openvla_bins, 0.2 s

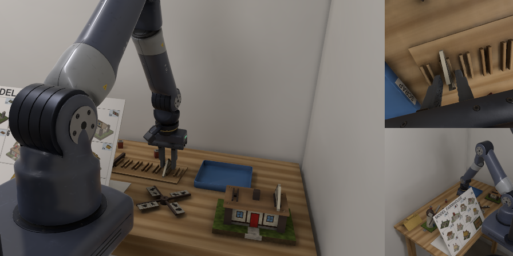R -76 113 1074, -1 88 47, -96 -13 23, 25. Base. Camera 1305, 6 -95 -32

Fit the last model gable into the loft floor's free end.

128 128 128 129 128 128 4 128 128 128
